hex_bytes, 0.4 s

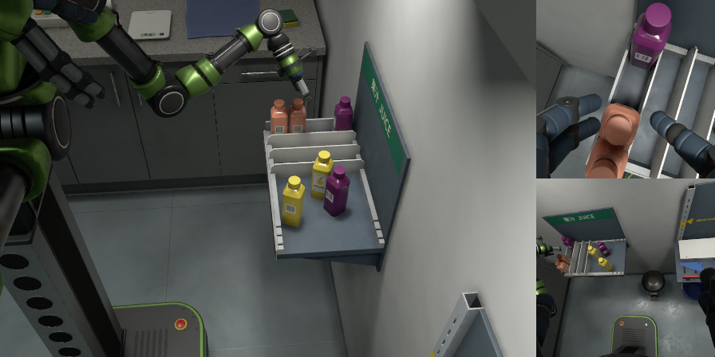R -235 386 590, 61 75 26, 20 17 -97, 126, tips 0 -75 146, 12 74 147, -12 74 147. L 106 969 1270, 38 91 16, 31 4 -95, 44, tips 0 31 145, 12 -30 147, -12 -30 146. Base. Camera 2090, 0 73 69, 100 0 0

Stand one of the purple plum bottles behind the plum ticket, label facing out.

8077FD807800800800000800800800800800800800800800B8E8A69B66AA82EAA9A76800800800800800800800800800800800800
